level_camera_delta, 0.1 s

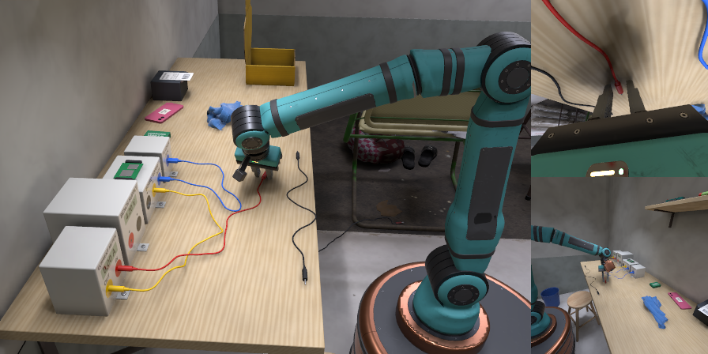R 4 659 1016, 15 87 47, -95 0 30, 25. Camera 675, 1 55 83, 100 -1 0

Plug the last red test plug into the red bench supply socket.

R500500501500500500475
